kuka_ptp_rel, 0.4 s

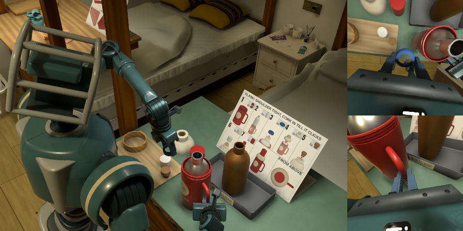R joints -16 38 -7 116 70 -41 -44, 405 -185 108, 58 64 -50, 75 -67 0, 12. L joints 102 19 -106 115 -97 74 92, 385 13 241, 20 -3 -98, -9 -100 1, 48. Torso joints 490. Base. Camera -194 -727 1156, 49 60 -63, 77 -63 0

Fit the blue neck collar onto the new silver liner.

R: GRIP(0.0)
L: PTP_REL {A1 5.64, A2 -12.45, A3 5.38, A4 -9.63, A5 5.18, A6 6.49, A7 10.72}
L: GRIP(38.5)
